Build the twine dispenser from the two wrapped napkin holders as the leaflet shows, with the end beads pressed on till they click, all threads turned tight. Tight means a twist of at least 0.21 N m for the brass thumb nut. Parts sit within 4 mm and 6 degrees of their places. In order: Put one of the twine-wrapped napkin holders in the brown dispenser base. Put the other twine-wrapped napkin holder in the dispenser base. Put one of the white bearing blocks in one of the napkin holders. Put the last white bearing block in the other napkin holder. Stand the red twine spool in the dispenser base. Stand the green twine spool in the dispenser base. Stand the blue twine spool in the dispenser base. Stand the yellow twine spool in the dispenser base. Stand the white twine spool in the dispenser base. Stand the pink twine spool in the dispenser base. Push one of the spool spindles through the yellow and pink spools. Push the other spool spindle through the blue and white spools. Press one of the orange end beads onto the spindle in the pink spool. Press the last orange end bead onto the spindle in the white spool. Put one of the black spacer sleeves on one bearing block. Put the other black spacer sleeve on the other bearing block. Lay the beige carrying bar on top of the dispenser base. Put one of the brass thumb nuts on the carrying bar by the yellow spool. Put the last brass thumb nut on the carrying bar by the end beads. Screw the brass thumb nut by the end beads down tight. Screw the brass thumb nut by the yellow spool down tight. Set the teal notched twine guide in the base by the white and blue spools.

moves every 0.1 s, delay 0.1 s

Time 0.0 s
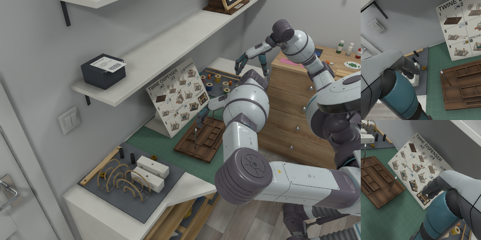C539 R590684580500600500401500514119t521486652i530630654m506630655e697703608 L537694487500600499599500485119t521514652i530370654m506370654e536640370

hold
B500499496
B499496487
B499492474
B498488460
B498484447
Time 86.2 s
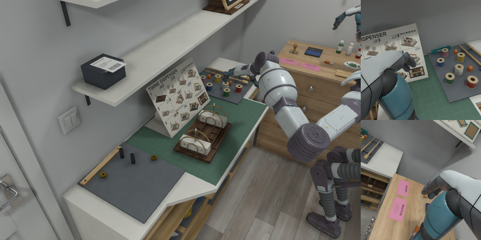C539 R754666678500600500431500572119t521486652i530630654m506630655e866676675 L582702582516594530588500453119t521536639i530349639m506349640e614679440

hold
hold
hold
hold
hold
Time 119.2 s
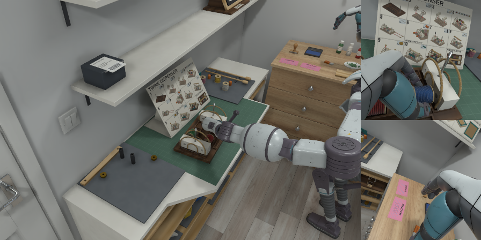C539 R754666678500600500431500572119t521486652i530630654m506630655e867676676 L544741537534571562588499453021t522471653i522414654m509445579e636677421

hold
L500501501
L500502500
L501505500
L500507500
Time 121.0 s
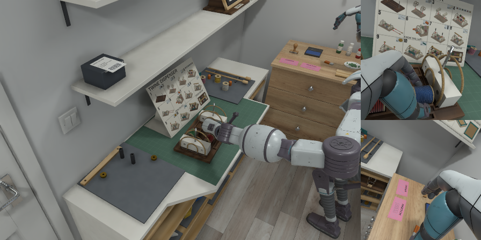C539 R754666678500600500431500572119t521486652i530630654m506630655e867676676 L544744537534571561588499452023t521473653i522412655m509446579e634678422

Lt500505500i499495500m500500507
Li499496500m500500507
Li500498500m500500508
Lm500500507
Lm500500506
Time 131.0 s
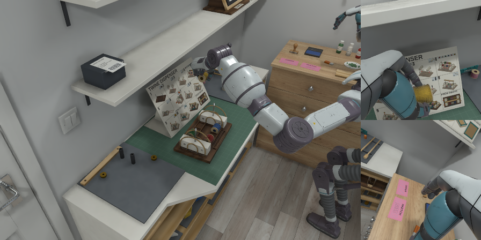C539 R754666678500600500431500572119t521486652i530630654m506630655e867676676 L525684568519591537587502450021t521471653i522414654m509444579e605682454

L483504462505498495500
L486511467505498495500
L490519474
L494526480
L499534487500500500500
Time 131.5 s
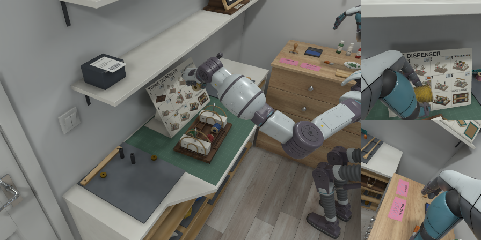C539 R754666678500600500431500572119t521486652i530630654m506630655e867676676 L517686550525585546588499453021t522471653i522414654m509444579e611680446

L502542492
L505549497
L508555501
L510558504e510498488
L510559505e507501491
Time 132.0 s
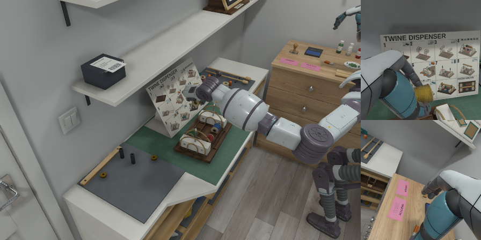C539 R754666678500600500431500572119t521486652i530630654m506630655e867676676 L519708546525585546588499453021t522471653i522414654m509444579e617678438

L510557505501500500500
L509554504
L506546502
L502534501
L500519500
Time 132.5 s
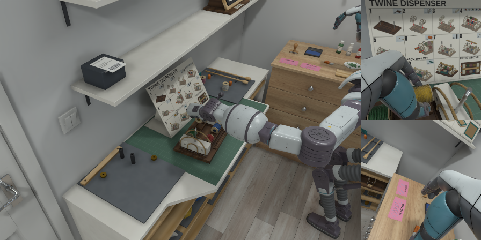C539 R754666678500600500431500572119t521486652i530630654m506630655e867676676 L523736548525585546588499453021t522471653i522414654m509444579e619679436

hold
hold
L501499500
Lt500492499
L500502500
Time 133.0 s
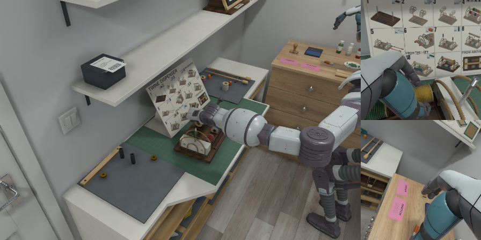C539 R754666678500600500431500572119t521486652i530630654m506630655e867676676 L523740548525585546588499453021t522471653i522414654m509444579e619679436

L500505500500501500500
L500508501500502500500
L500509501
L500507500
hold
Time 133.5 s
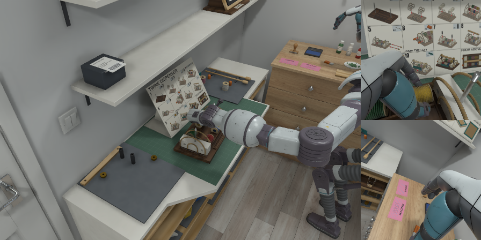C539 R754666678500600500431500572119t521486652i530630654m506630655e867676676 L524743549526585546587499451021t522471653i522414654m509444579e618680437

hold
L500500500
hold
Lt500494499i501506499
Lt500498500i500502500
Lt500501500i500499500
hold
Lt500501500i500499500
Lt500501500i500499500
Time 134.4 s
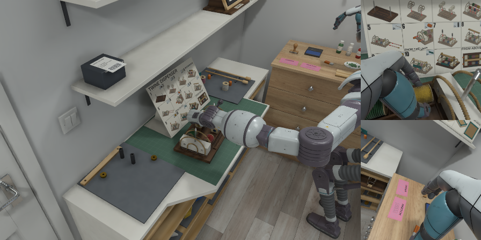C539 R754666678500600500431500572119t521486652i530630654m506630655e867676676 L524744548526585546587499452024t521472654i522412655m509444579e618680437

Lt500503500i499497500
Lt500506500i499494500m500501504
Lm500500507
Lm500500507
Lm500500507
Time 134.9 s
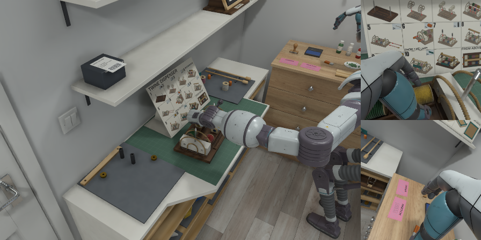C539 R754666678500600500431500572119t521486652i530630654m506630655e867676676 L524744548526585546587499452032t521478654i521406655m509445584e618680437

Lm500501506
L500497500m500501505
L501482501m500500503
L503463502t500501500i500499500
L509450506t500504500i500496500
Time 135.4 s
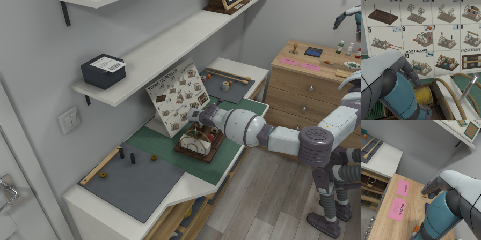C539 R754666678500600500431500572119t521486652i530630654m506630655e867676676 L524740549526585546588499452032t521479654i521406655m509446592e618679437

L515446510501500499500
L520446513502499498500
L521447515503499498500
L521447516503500499500e502500497
L521447515502500499500
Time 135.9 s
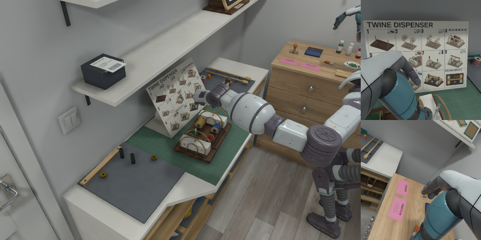C539 R754666678500600500431500572119t521486652i530630654m506630655e867676676 L532713555527583549588499453038t521482654i521402655m509446593e621676434

L521447516502500499500
L522451517502500498500
L521456519503500498500
L521462521503500498500
L521469524503500499500
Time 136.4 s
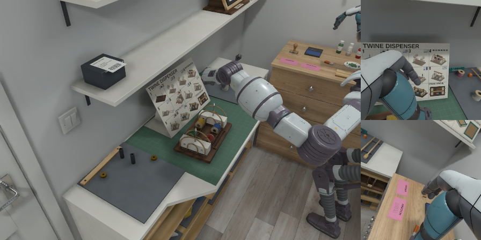C539 R754666678500600500431500572119t521486652i530630654m506630655e867675676 L542688563528581552589499453038t521482654i521402655m509445593e620676435

L522475528503500498500
L523484534504499498500
L524491539506499497500
L524501544506499497500
L523509546506499497500
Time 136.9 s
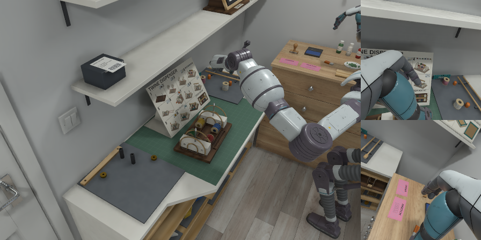C539 R754666678500600500431500572119t521486652i530630654m506630655e867675676 L554679580530576558589499455038t521482653i521402655m509445593e615678440

L522519548506499497500
L520525548507499497500
L518530547506499497500
L515533545506499497500e487512518
L511537542506499498500e488512519
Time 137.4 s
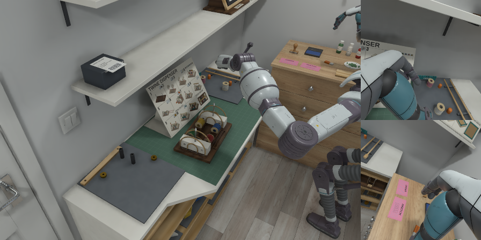C539 R754666678500600500431500572119t521486652i530630654m506630655e867675676 L565689604533568565590499456038t521482653i521402655m509445593e608683449

L508538538505498498500e489513518
L506541535504498498500e489516520
L504543534504499498500e489517521
L501547534505499498500
L500549533505499498500
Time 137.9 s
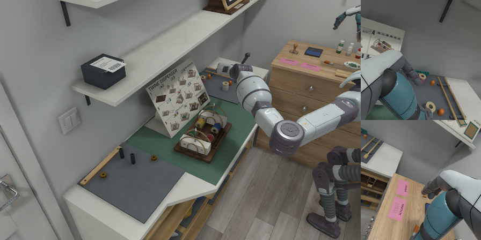C539 R754666678500600500431500572119t521486652i530630654m506630655e867676676 L568709623534562571590499457038t521482654i521402655m509445593e602691460

L499551532505498498500
L499550532504498498500
L499551533504499498500
L499547531504499499500e495529527
L499532520e497518518
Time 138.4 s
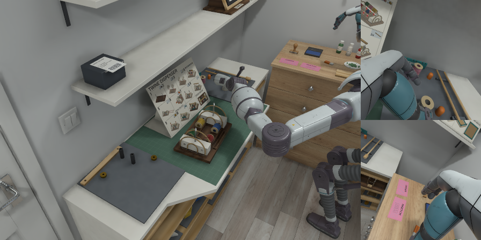C539 R754666678500600500431500572119t521486652i530630654m506630655e867676676 L569734639536555576591498458038t521482653i521402655m509445593e598704473

hold
L500499500501499500500
hold
hold
L499501500
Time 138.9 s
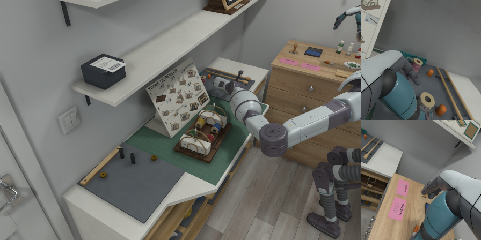C539 R754666678500600500431500572119t521486652i530630654m506630655e867676676 L569739643535553577591499459038t521482653i521402655m509445593e597709477

hold
L500502501
L503513508
L507525516
L507528518
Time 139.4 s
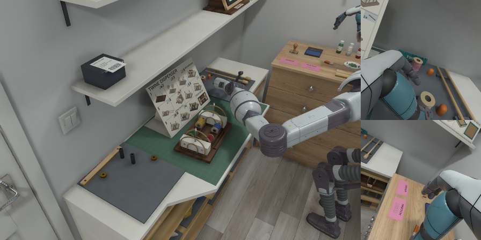C539 R754666678500600500431500572119t521486652i530630654m506630655e867676676 L569742645535553577591499459038t521482654i521402655m509445593e597710478

L505520513
L503510506
hold
L500500500
Lt500497500i500502500
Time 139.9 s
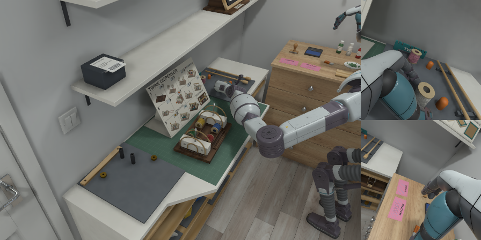C539 R754666678500600500431500572119t521486652i530630654m506630655e867676676 L571749649535553577591499459038t521482654i521402655m509445593e597717483

Lt500493500i500505500
Lt500490500i500508500
Lt500489500i501510500
Lt500491500i501511500
Lt500498499i500504499
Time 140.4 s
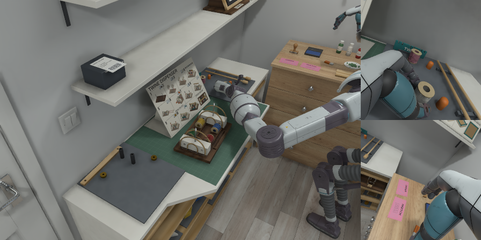C539 R754666678500600500431500572119t521486652i530630654m506630655e867676676 L571749649535553577591499459022t521471654i522411655m509445593e597717483

Lt501495499i501506499m500500497
Lt501492498i501508498m500501496
Li501507499m500500496
Lt501490498i501509499m500500496
Lm500500496
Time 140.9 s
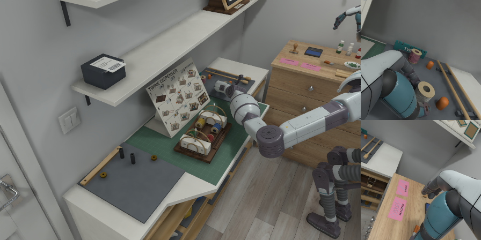C539 R754666678500600500431500572119t521486652i530630654m506630655e867676676 L571749649535553577591499459021t521471653i522413655m509446588e597717483

Lm500500496
Li501509498m500500496
hold
L500494499m500500496
L500484498
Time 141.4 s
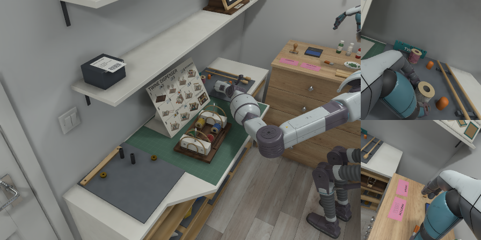C539 R754666678500600500431500572119t521486652i530630654m506630655e867676676 L571749649535553577591499459021t521470653i522413655m509446582e597717483

L499474488496500502500
L498470472490500505500m500499498
L496468457485501507500e501460470
L496469450483501508500e504459467
L496470448482501508500e506462470
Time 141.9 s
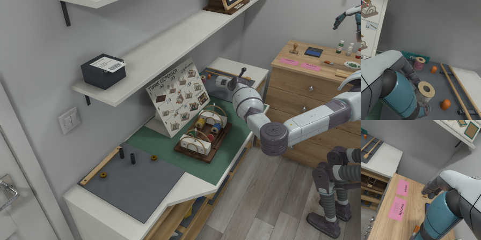C539 R754666678500600500431500572119t521486652i530630654m506630655e867676676 L570737637531566569591500459021t521470653i522413655m509445578e597706476

L496471449482501508500
L496472449482502508500
L496472449482502508500
L496472448482502508500
L496472449481501508500
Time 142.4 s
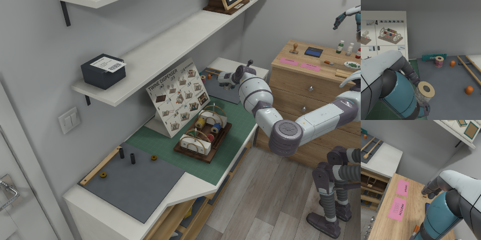C539 R754666678500600500431500572119t521486652i530630654m506630655e867676676 L567724610520586546591501458021t521470653i522413655m509445578e601691461

L495472449481501508500
L494474449481501508500
L492476448482501508500
L491479449482501507500
L489481448481501508500
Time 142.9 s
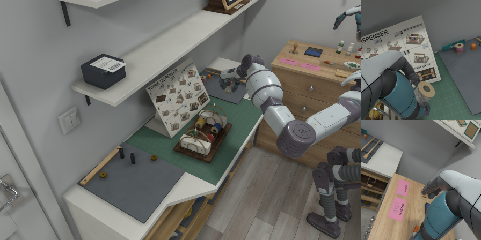C539 R754666678500600500431500572119t521486652i530630654m506630655e867676676 L564711583507598518590502457021t521470653i522413655m509445578e607684451

L488483448481501508500
L486484448481501508500
L485486448482501508500
L483489448482501508500
L482491448482500508500
